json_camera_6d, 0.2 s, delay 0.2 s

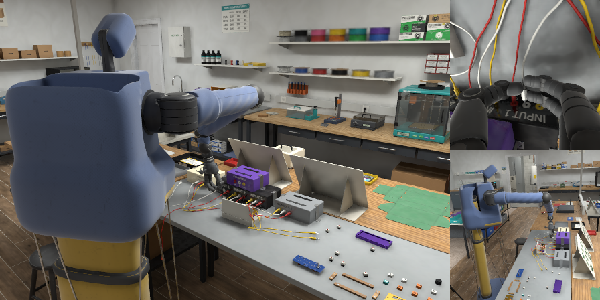R -53 236 2065, 22 95 21, -65 -2 76, 1, tips 0 -14 159, 15 6 160, -15 13 160. Base. Camera 890, -1 -95 -30
{"arm": {"position": [-0.053, 0.236, 2.065], "rotation": [-0.725, 0.308, -0.616, -0.652, -0.016, 0.758], "gripper": 0.001, "thumb": [0.000, -0.014, 0.159], "index": [0.015, 0.006, 0.160], "middle": [-0.015, 0.013, 0.160]}, "base": [0.000, 0.000, 0.000]}

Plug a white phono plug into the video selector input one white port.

{"arm": {"position": [-0.049, 0.257, 2.073], "rotation": [-0.723, 0.313, -0.616, -0.653, -0.019, 0.757], "gripper": 0.000, "thumb": [0.000, -0.012, 0.157], "index": [0.015, 0.003, 0.158], "middle": [-0.015, 0.011, 0.159]}, "base": [0.000, 0.000, 0.000]}
